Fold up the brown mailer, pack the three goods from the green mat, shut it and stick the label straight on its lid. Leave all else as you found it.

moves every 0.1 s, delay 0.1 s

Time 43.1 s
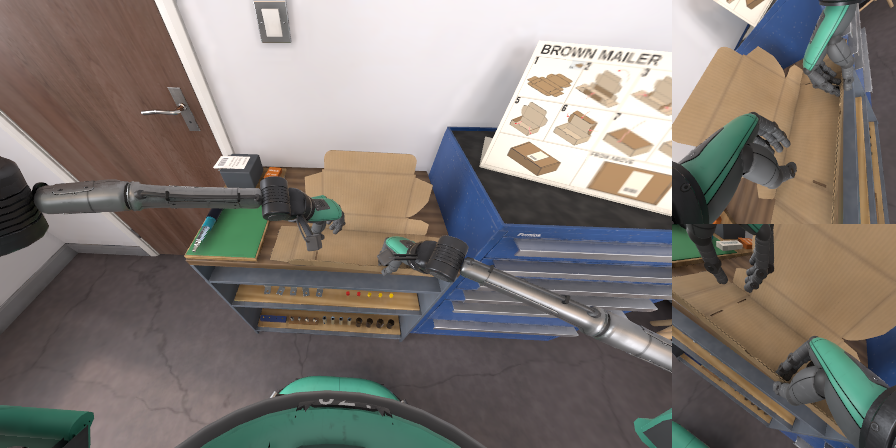C550 R531633325480598494487503599005t515536625i521554626m504557625r488551622l472554609e612574252 L493617342497599511421504439026t515474624i521432626m504432625r487432622l473430609e401542291 E503545

R500500507m500495500 L486501495490485497500
R501500508m500498500l500499500 L485502494491485497500
R501500507t501515495i499492497m500498498r500498500l500498500 L485502495491485497500
R501500505500499500500t503528488i499484493m500495496 L488501497492487497500
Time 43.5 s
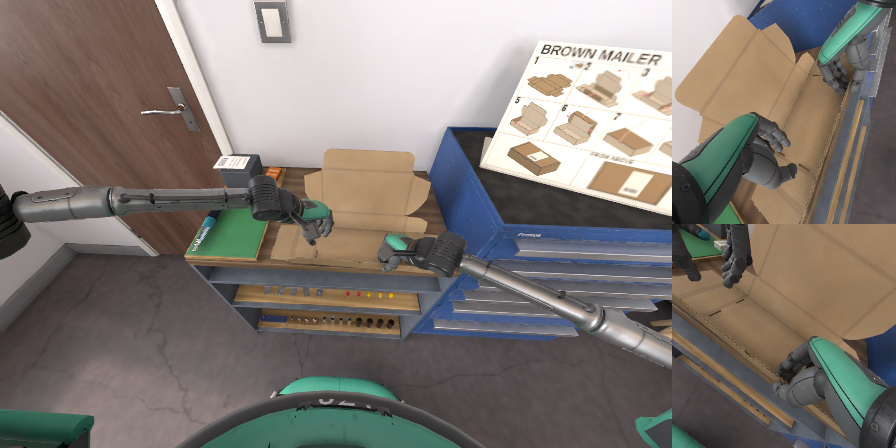C550 R531633328480598494487504599002t515536624i521553625m504552625r488550622l472552609e611574254 L487617339501600496437498422027t515474625i521432626m504432625r487432622l473430609e397543287 E503545

R501500505500498500500t505536481i498479489m500492495 L491501498494490498500
R501500505500498500500t504534482i498478489 L492502498496491499500
R501500505500498500500r501494497l500499500 L493502498496490499500
R501500505500498500500r501493496 L493501499495490498500
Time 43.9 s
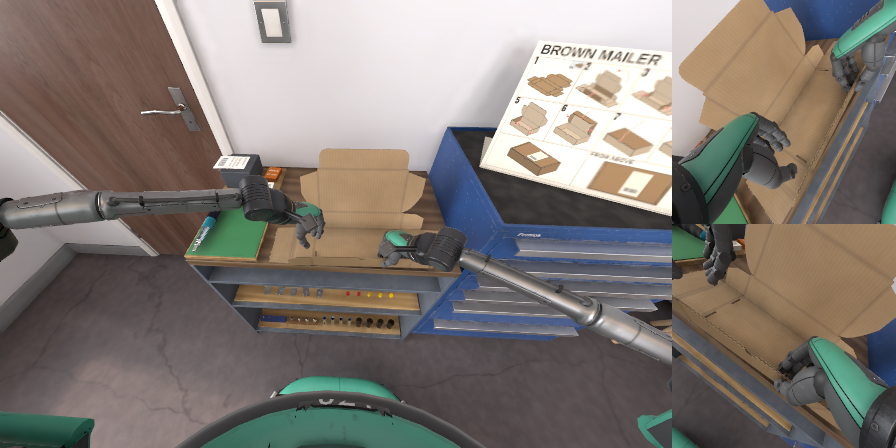C550 R531633330480598494485503599000t516540623i522553625m503551623r488550622l472551609e611574254 L484618338504599490448493415027t515474625i521432626m504432625r487432622l473430609e396544286 E503545

R501500506500497500500i498478489 L492501500495490498500
R501500507500497500500 L491502500495490498500e497498497
R501500507500498500500 L492502499495490498500
R502500506500498500500 L493502498496490498500
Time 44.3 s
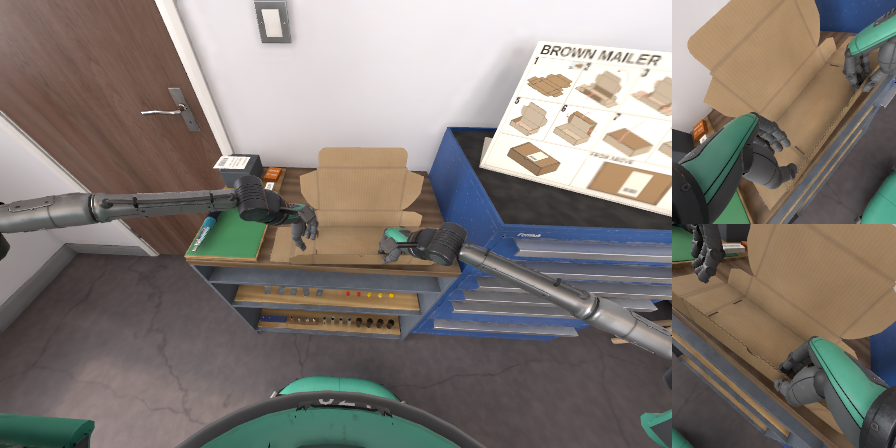C550 R532633333480598493480503598000t516540623i520553625m503551623r487548621l472550609e611574256 L480619338511598483463488408027t515474625i521432626m504432625r487432622l473430609e394544284 E503545

R501500505500498500500 L492503498496490499500
R501500505500498500500 L492503498496491499500
R501501505 L492503498495491498500
R501504503499499499500 L488504496493488497500
